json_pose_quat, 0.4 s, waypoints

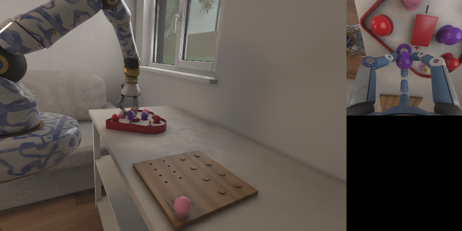R 434 308 90, 0 1 -100, 98 -20 0, 34, tips 0 -25 146, 22 12 146, -21 13 146. Camera 287 -603 352, 36 89 -27, 93 -36 8
{"arm": {"position": [0.434, 0.308, 0.090], "rotation": [0.003, -0.775, -0.632, -0.004], "gripper": 0.034, "thumb": [0.000, -0.025, 0.146], "index": [0.022, 0.012, 0.146], "middle": [-0.021, 0.013, 0.146]}}

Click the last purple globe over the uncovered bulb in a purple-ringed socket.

{"arm": {"position": [0.434, 0.308, 0.067], "gripper": 0.019, "thumb": [0.000, -0.014, 0.141], "index": [0.010, 0.004, 0.140], "middle": [-0.009, 0.006, 0.141]}}
